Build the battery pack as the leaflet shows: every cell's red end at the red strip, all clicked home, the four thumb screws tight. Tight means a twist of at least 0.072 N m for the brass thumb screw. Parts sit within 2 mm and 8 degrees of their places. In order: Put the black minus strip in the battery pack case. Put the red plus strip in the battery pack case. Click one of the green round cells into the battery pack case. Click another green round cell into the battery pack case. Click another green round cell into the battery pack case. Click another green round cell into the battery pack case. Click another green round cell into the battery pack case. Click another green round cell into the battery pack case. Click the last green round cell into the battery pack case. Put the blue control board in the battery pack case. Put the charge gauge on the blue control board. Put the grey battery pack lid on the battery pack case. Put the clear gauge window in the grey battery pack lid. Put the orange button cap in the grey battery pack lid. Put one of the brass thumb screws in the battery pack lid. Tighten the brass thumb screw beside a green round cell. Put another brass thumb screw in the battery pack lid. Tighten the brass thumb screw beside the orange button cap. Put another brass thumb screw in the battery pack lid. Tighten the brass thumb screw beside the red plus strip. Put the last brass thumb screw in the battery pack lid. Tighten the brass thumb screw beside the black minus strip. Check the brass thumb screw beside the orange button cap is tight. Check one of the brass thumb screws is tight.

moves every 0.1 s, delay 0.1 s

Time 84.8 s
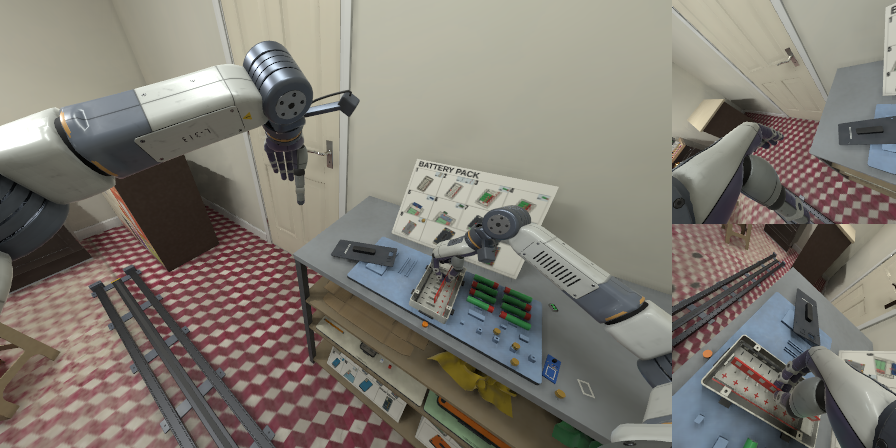C536 R579624355517598488422521558000t516540624i523553625m506553625r490543556l478541551e627586277 L479554361500600500523500403096t515512623i521394624m504394625r487393622l472396602e415525294

R502509496
R500505499
R500503500
hold
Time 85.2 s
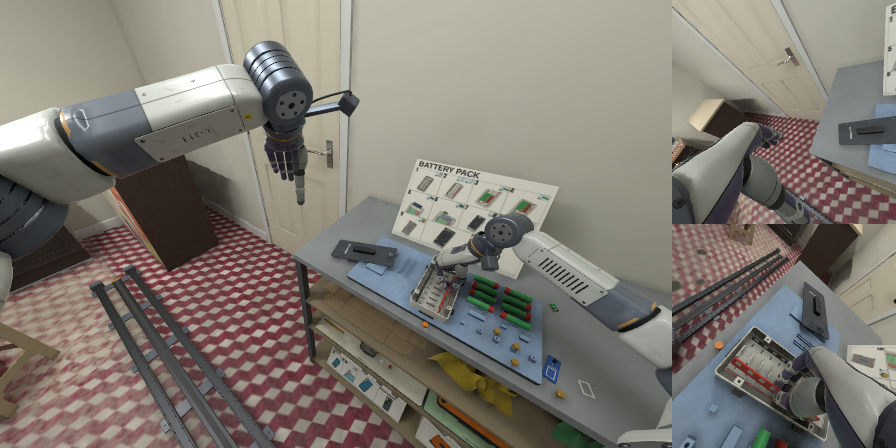C536 R580627353518597487422522558000t516540624i523553625m506553625r490543556l478541551e628586276 L479554361500600500523500403096t515512623i521394624m504394625r487393622l472396602e415525294

hold
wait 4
R501501499501499499500
R502503499501498498500
R502505499502497497500
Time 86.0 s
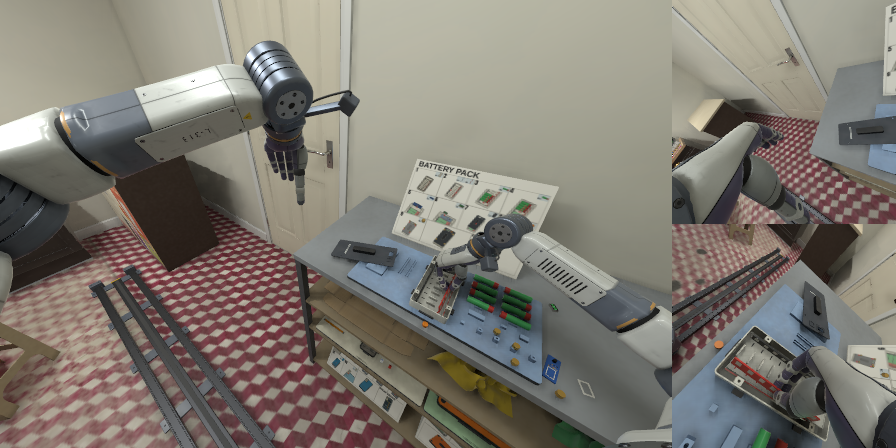C536 R580628353519597487421522558000t516540624i523553625m506553625r490543556l478541551e628585276 L479554361500600500523500403096t515512623i521394624m504394625r487393622l472396602e415525294

R502505499501497498500
R502505499501498499500
R501504499
R500503498
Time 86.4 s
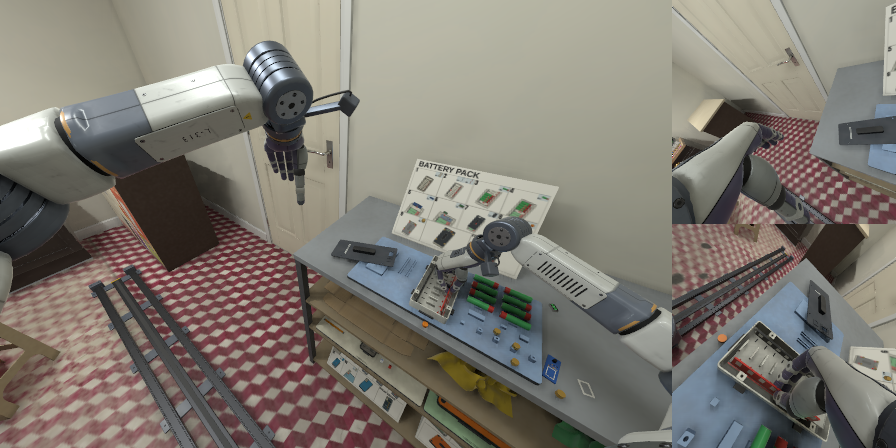C536 R581630353521597489420523556000t516540624i523553625m506553625r490543556l478541551e628585275 L479554361500600500523500403096t515512623i521394624m504394625r487393622l472396602e415525294

R499502498
R499501498
hold
hold
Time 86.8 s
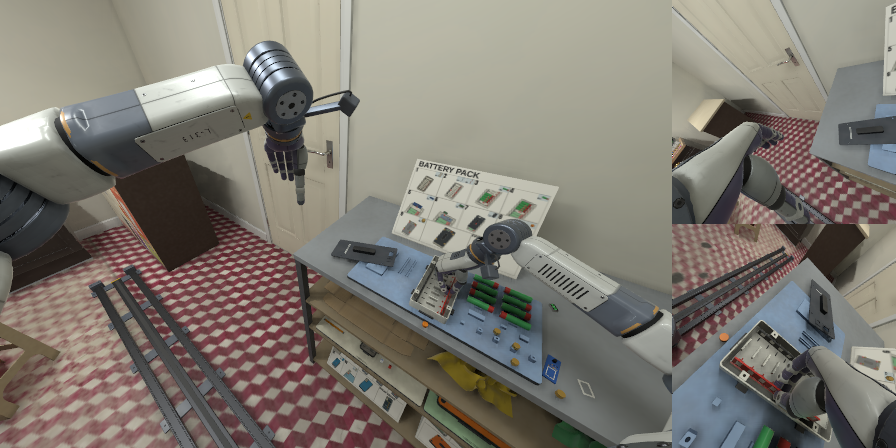C536 R581630352521597490420523556000t516540624i523553625m506553625r490543556l478541551e629585275 L479554361500600500523500403096t515512623i521394624m504394625r487393622l472396602e415525294

R500500500499500501500
hold
R500501500
R500501500499500500500i499493497m499491495
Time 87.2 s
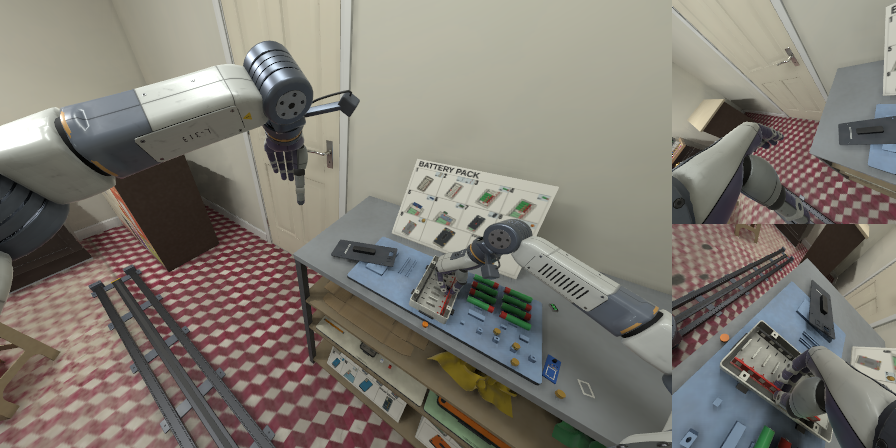C536 R581630352520597489420523555000t516540624i523553625m506553625r490543556l478541551e628585275 L479554361500600500523500403096t515512623i521394624m504394625r487393622l472396602e415525294

hold
R500500500499500501500
R501501500
R501501500499500501500
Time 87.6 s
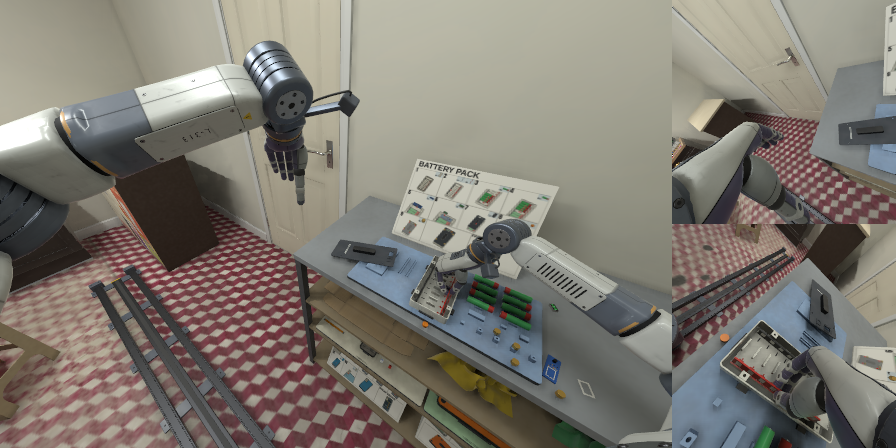C536 R581630352520597488420523555000t516540624i524553625m506552625r490543556l478541551e628586275 L479554361500600500523500403096t515512623i521394624m504394625r487393622l472396602e415525294

hold
R500501501
hold
R501502500
